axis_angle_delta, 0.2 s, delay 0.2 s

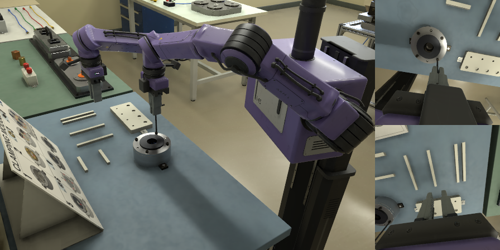R 629 -324 124, -1 -1 -100, 32 -95 0, 22. L 445 -147 145, 0 0 -100, 32 -95 0, 4. Base. Camera 593 786 680, -22 -82 -53, -97 25 2

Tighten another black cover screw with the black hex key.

right position: 0.0 0.0 0.0
left position: 0.1 0.1 -0.5; rotation: 0.00 0.00 1.00 19.1; gripper: 0.0
